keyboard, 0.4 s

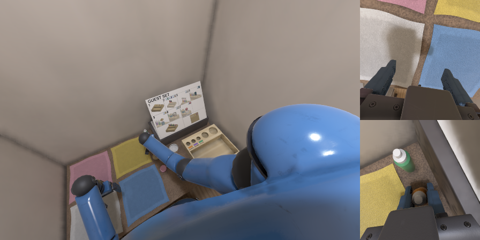R -236 839 492, -13 87 48, 97 0 25, 29. L -376 764 110, 0 100 0, 87 0 50, 94. Base. Camera 891, 0 78 63, 100 0 0

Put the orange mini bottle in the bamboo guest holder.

R> d7 r39 s17 x7
